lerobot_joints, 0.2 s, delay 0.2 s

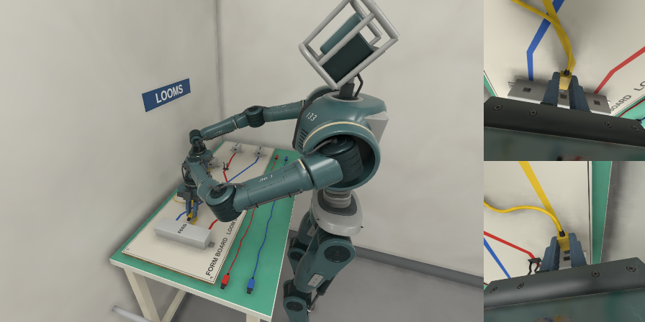R joints 77 6 -104 30 -97 79 -58, 614 -195 51, -2 -25 -97, 100 -7 0, 17. L joints 64 19 -80 71 56 -95 138, 526 146 51, 2 27 -96, -100 7 0, 17. Torso joints 497. Base. Camera 166 747 694, 21 -84 -51, -97 -25 1
{"right_j1.pos": 76.9, "right_j2.pos": 6.1, "right_j3.pos": -103.9, "right_j4.pos": 30.3, "right_j5.pos": -96.6, "right_j6.pos": 78.6, "right_j7.pos": -58.1, "right_grip.pos": 15, "left_j1.pos": 64.3, "left_j2.pos": 18.8, "left_j3.pos": -80.2, "left_j4.pos": 70.8, "left_j5.pos": 55.9, "left_j6.pos": -94.5, "left_j7.pos": 137.6, "left_grip.pos": 15, "t1.pos": 497.2, "forward.pos": 0.0, "left.pos": 0.0, "turn_left.pos": 0.0}

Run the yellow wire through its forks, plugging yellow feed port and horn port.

{"right_j1.pos": 76.3, "right_j2.pos": 5.8, "right_j3.pos": -104.0, "right_j4.pos": 29.6, "right_j5.pos": -96.7, "right_j6.pos": 77.9, "right_j7.pos": -58.3, "right_grip.pos": 0, "left_j1.pos": 63.8, "left_j2.pos": 18.8, "left_j3.pos": -80.3, "left_j4.pos": 70.4, "left_j5.pos": 55.5, "left_j6.pos": -93.8, "left_j7.pos": 137.4, "left_grip.pos": 0, "t1.pos": 497.2, "forward.pos": -0.1, "left.pos": 0.0, "turn_left.pos": 0.0}
